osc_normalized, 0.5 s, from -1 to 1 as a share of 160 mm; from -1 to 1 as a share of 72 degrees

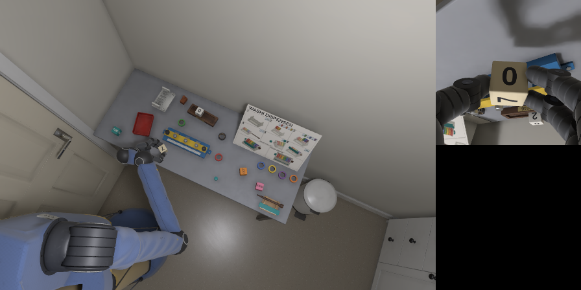R 553 -290 92, 35 -49 -80, 83 56 3, 34, tips 0 -29 176, 15 28 178, -15 28 178. Base. Camera 138 -587 1593, 29 -2 -96, 4 -100 3

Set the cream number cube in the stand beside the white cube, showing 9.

[-0.059, -0.052, 0.057, 0.254, -0.198, -0.182, 0.75, 0.000, 0.000, 0.000, 0.000, 0.000, 0.000, 0.000, 0.000, 0.000, 0.000, 0.000, 0.000]
